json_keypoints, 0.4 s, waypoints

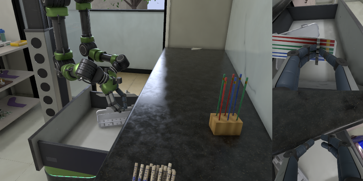R 420 -460 249, 52 -24 -82, -42 -91 0, 17, tips 0 -17 146, 12 16 146, -12 16 146. L 272 -137 172, -6 -81 -59, -97 18 -14, 2, tips 0 10 145, 12 -9 145, -12 -9 145. Base. Camera 557 -1309 727, -8 91 -42, 100 8 -1
{"right": {"points": [357.9, -430.3, 346.7, 428.2, -443.0, 248.5, 412.7, -476.3, 248.6], "thumb": [0.0, -17.5, 145.6], "index": [11.5, 16.3, 146.4], "middle": [-11.5, 16.4, 146.4]}, "left": {"points": [279.4, -40.0, 242.2, 261.2, -134.7, 170.0, 282.4, -138.7, 173.1], "thumb": [0.0, 9.6, 145.4], "index": [11.5, -9.3, 145.4], "middle": [-11.5, -9.3, 145.0]}, "base": [0.0, 0.0, 0.000]}

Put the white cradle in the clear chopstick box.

{"right": {"points": [358.1, -430.8, 346.2, 428.4, -443.5, 248.0, 412.6, -477.4, 248.2], "thumb": [0.0, -18.2, 145.2], "index": [11.5, 15.4, 145.6], "middle": [-11.5, 16.7, 146.5]}, "left": {"points": [288.6, -128.6, 234.0, 281.7, -183.9, 127.2, 301.6, -182.0, 126.8], "thumb": [0.0, -10.6, 135.0], "index": [11.5, 10.1, 135.0], "middle": [-11.5, 5.9, 137.3]}, "base": [0.0, -0.2, 0.000]}
